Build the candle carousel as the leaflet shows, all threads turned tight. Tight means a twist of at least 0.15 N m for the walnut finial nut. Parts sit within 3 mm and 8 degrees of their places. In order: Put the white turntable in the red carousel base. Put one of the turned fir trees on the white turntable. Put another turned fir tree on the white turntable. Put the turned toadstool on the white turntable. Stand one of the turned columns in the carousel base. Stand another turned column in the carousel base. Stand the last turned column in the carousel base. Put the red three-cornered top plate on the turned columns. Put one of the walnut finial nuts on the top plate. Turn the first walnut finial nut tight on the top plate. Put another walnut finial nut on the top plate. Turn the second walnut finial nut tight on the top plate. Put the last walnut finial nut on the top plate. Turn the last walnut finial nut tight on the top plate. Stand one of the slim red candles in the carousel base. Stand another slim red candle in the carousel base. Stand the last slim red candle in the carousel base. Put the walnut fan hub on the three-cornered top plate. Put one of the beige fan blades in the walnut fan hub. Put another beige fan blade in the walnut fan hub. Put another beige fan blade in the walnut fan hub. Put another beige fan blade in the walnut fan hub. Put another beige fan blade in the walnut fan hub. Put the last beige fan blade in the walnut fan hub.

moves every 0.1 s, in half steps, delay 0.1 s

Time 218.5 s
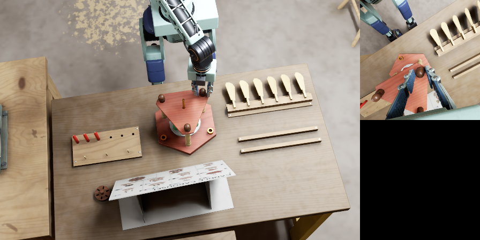C564 R504890465502600500599498488026e456780529

hold
hold
hold
R500500500500524500500
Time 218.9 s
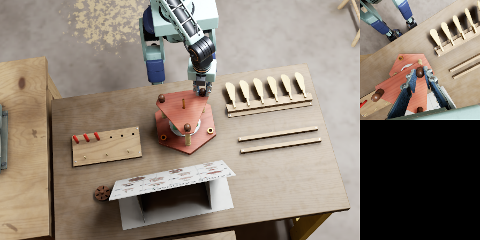C564 R504890465502600500599498488023e456780529

R500500500500566500500
R500500500500594500500
R500500500502606501500
R500500500502604501500
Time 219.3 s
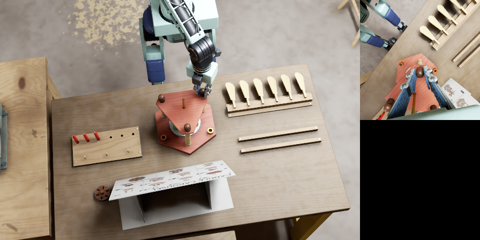C564 R504890465502600499580498440023e463777532

R500500500502604501500
R500500500502606501500
R500500500502604501500
R501500498503604499500
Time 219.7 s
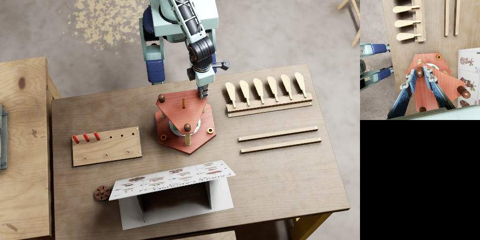C564 R504890465502600499524499403023e468776534

R501500498503606499500
R501500498503604499500e513498501
R501500498503606499500
R501500498503604499500
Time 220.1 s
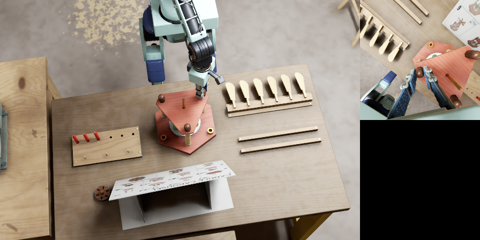C564 R504890465502600499440500420023e473774535

R501500498503606499500
R501500498503604499500
R501500498503604499500
R501500498503606499500
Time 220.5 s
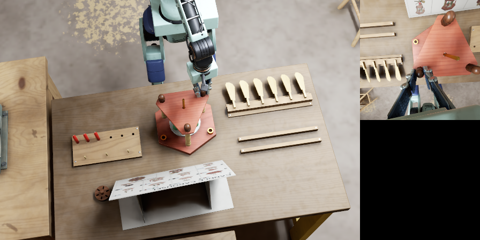C564 R504890465501600500401501485023e477774536

R501500498501606498500
R499500497501604498500
R499500497501604498500
R499500497501606498500
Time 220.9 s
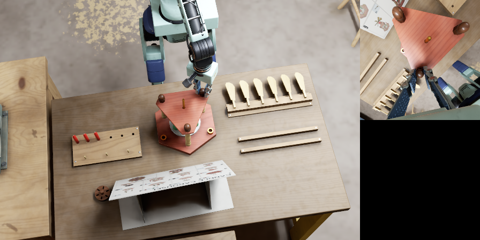C564 R504890465501600500414501551023e479774537

R499500497502604501500
R499500497502606501500
R498500499502606501500
R498500499503606499500e502500501
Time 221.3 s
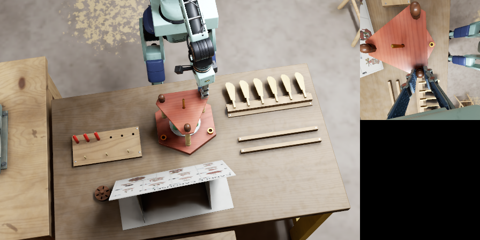C564 R504890465501600500486501599023e482773537

R498500499503604499500
R498500499503604499500
R500500500502606501500
R500500500503582499500
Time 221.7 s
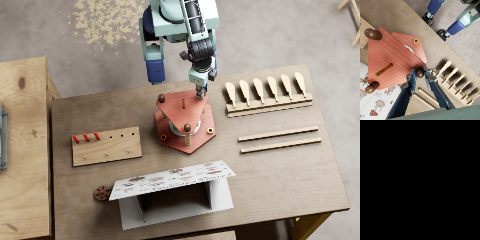C564 R504890465502600499552500586023e482773538

R500500500503538499500
hold
hold
R500500500503500499511
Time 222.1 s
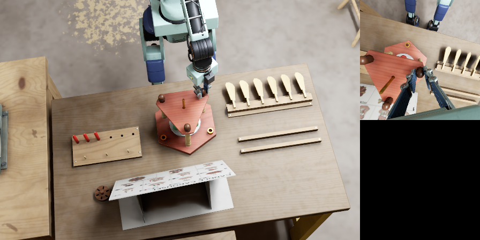C564 R504890465501600499579499561023e484773538

hold
hold
hold
R500500500500492500500
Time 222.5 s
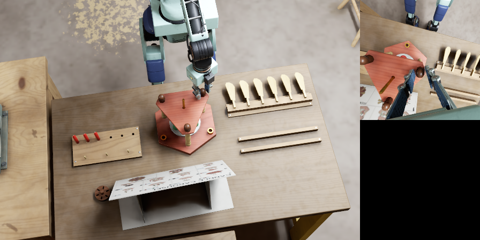C564 R504890465502600500580499561034e484773538

R500500500500456500500
R500500500497418501500
R500500500497400501500
R499500502498396499500
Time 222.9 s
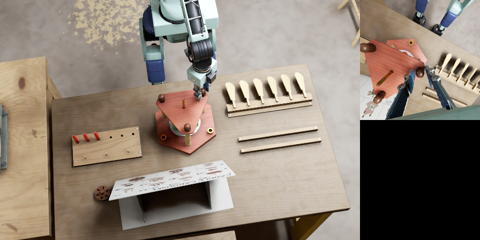C564 R504890465501600499548500587034e483773538

R500500500500394500500
R500500500500396500500
R500500500498394499500e484502496
R498500499498394499500
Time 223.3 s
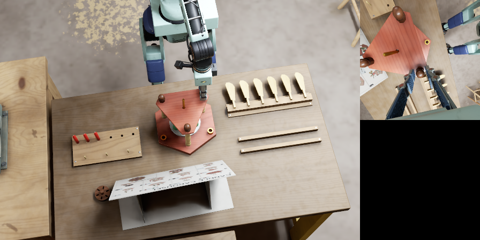C564 R504890465502600500473500596034e480774537

R498500499497394501500
R502500501498398499500
R502500501500396500500
R498500499499396502500
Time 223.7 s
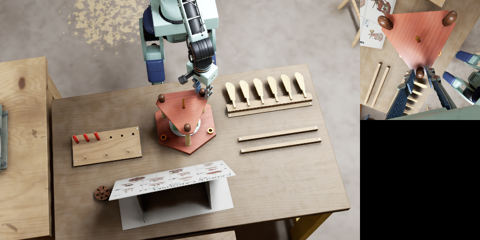C564 R504890465502600500417502556034e479774537

R499500497497396501500
R500500500498396499500e482502497
R499500502500398500500
R500500500500396500500
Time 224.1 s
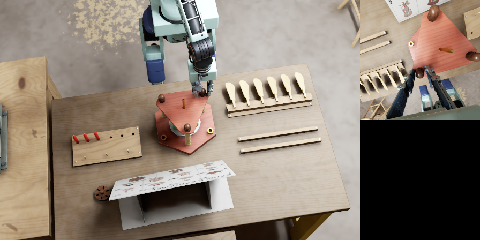C564 R504890465502600500404501472034e475774536

R500500500498394499500
R500500500498396499500
R500500500499396502500
R500500500499396502500e478506491
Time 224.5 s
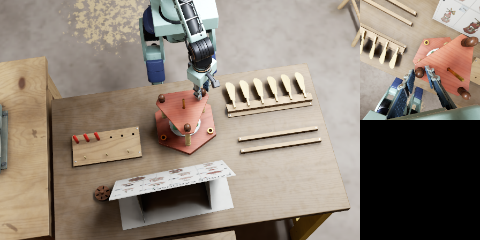C564 R504890465502600500452501413034e472775535

R500502500500394500500
R498502499498396499500
R500500500498396499500
R502500501500402500500
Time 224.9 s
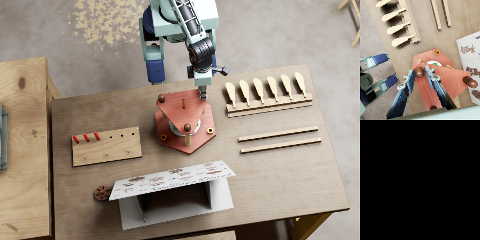C564 R504890465502600500518499402034e468776533

R500500500500438500500
R500500500500478500500
hold
R500500500500500500466
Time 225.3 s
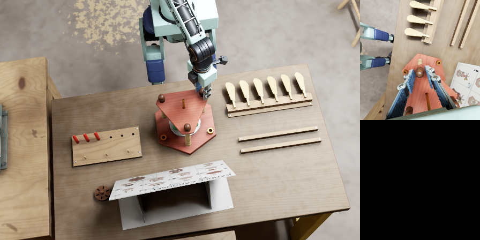C564 R504890465502600500561499421034e465777532

hold
hold
hold
hold
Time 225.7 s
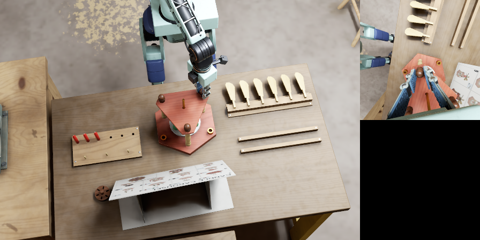C564 R504890465502600500561499421023e465777532

hold
R500500500500508500500
R500500500500546500500
R500500500500586500500
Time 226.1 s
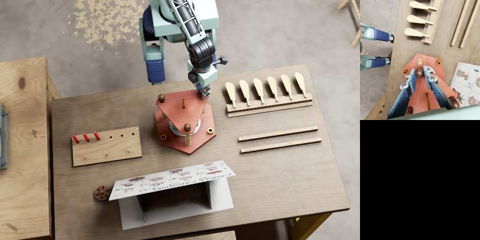C564 R504890465502600500556499417023e466776532

R500500500500606500500
R500500500500608500500
R501500498502610501500
R501500498503610499500
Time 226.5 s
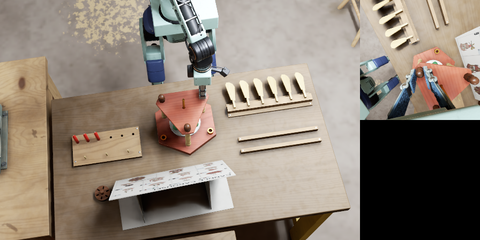C564 R504890465501600499481500402023e472775535

R501500498503608499500
R501500498503608499500e508498501
R501500498503610499500
R501500498503610499500
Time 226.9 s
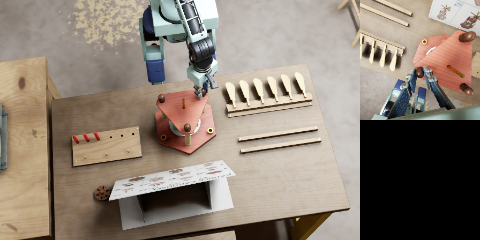C564 R504890465501600500416501446023e475774536

R501500498501610498500
R501500498501608498500
R501500498501608498500
R499500497501606498500
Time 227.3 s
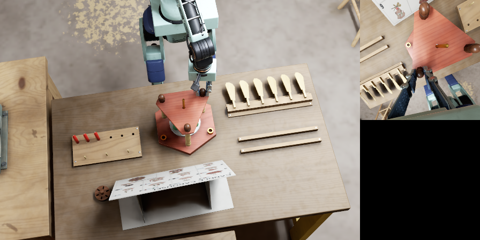C564 R504890465501600500403501525023e478774536

R499500497501598498500
R499500497501584498500
R499500497501568498500
R499500497501558498500
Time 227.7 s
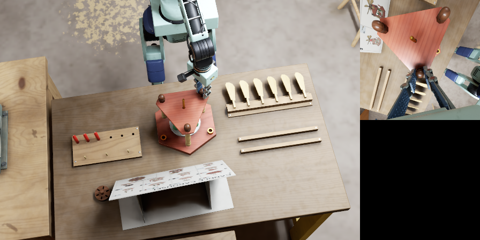C564 R504890465501600500441501580023e480774537

R498500499500546500500
R498500499500538500500
R498500499500534500500
R498500499500532500500
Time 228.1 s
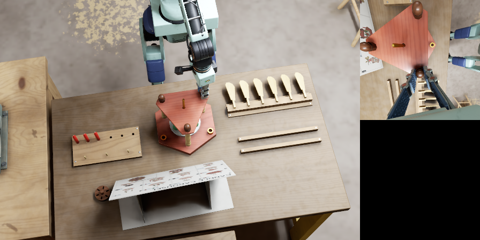C564 R504890465502600500470501595023e481774537

R498500499500524500500
R498500499500516500500
R498500499500512500500
R498500499500512500500
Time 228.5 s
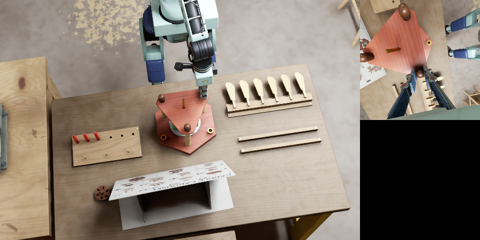C564 R504890465502600499484501599023e481774537

R500500500500500500500
hold
hold
hold
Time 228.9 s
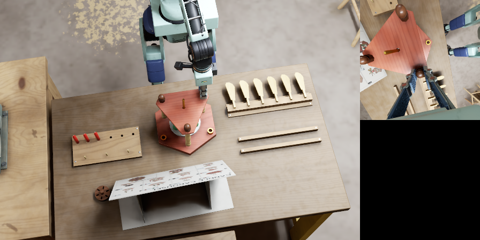C564 R504890465502600500486501599023e481774537

hold
R500500500500496500512
hold
hold
hold
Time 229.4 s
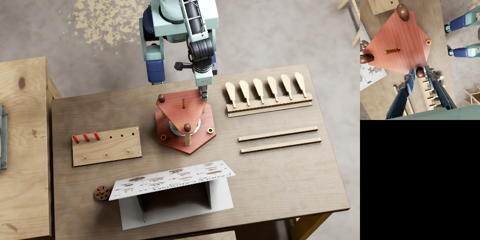C564 R504890465502600500485501599035e481774537

R500498500
R500482500
R498460499
R488434497
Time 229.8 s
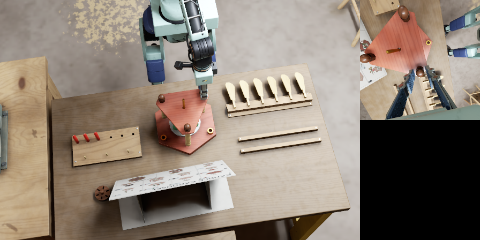C564 R504886465502600499485501599035e481773539

R475416493
R447420486
R418436478502500501494
R399460472
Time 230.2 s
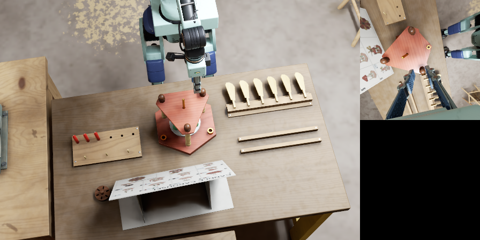C564 R493869462502600499484501599034e480771545

R389482470
R385502468
R385512468499500502500
R385518468
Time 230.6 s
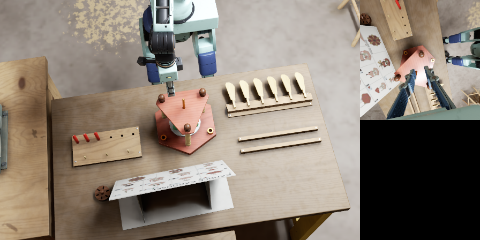C564 R468868455501600500484500599029e475773540

R389520470
R387522469
R388522467
R388522467e452528455
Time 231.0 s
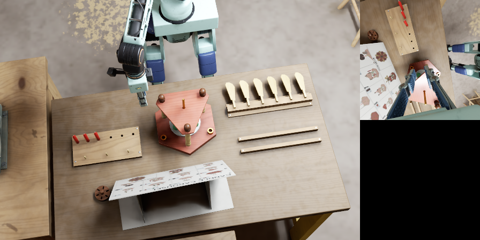C564 R444873448501600500484500599029e467778529

R387524469498500504500e447532456
R389530470
R391538469
R398550469
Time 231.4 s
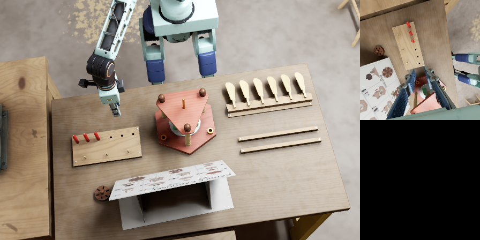C564 R420879441500600500484500599029e455786519

R403564472
R422578478
R441586481
R462582488
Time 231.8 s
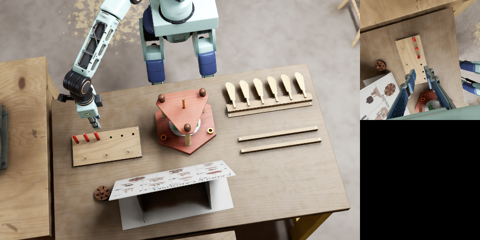C564 R403893437500600500484500599029e446796511

R479574493
R493556497
R499540497
R501522498
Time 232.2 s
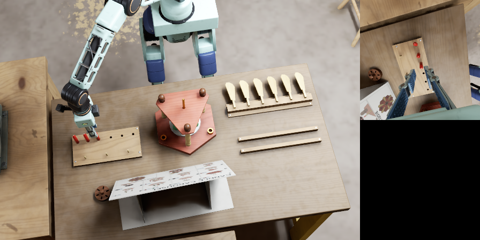C564 R399908435500600500484500599029e441804505

R502508501499500502500
hold
hold
hold
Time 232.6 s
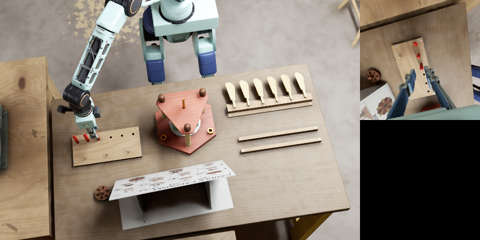C564 R399909435499600500484500599029e441804505

R500516504
R499530508500502500500
R499542508
R498542504
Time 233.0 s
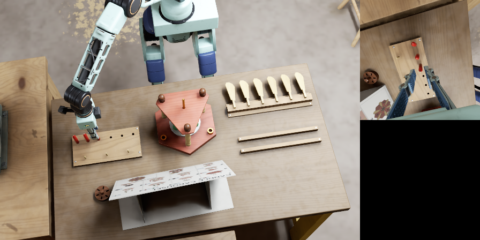C564 R399914437499600500485500599029e441805505

R500534500
R500522500
R500512500
hold
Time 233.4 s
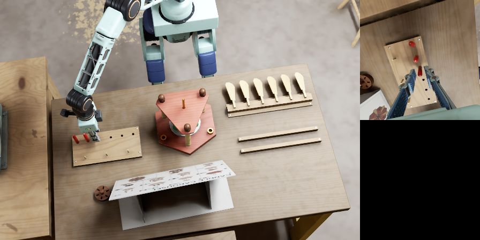C564 R399920437499600500485500599029e440808503

R500500500
R500500500500500500471
hold
hold
hold
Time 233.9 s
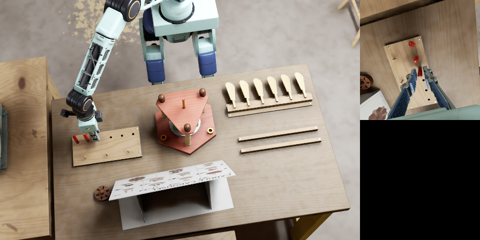C564 R398921437499600500485500599012e440808503

hold
hold
hold
hold
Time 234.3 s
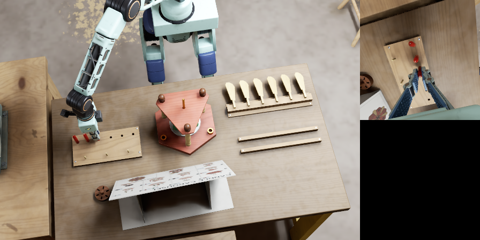C564 R398921437499600500485500599011e440808503

R502478501
R502450501
R502420501500502500500e508470523
R502402501500504500500
